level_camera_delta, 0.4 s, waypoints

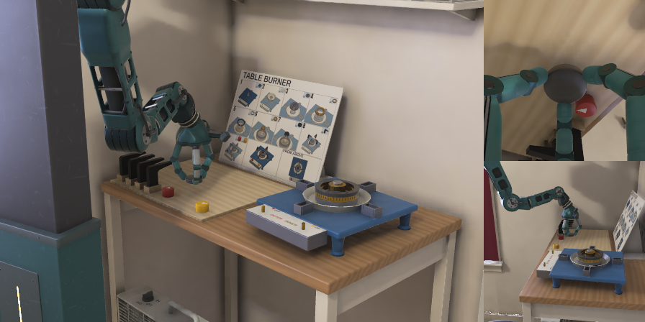R -131 585 1762, -1 100 1, -74 0 -67, 42, tips 0 -29 152, 27 15 152, -25 14 152. Base. Camera 646, 0 29 96, 100 0 0

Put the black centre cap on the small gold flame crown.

R634457432500539498485t500509497i488492496m511494496 B500500500
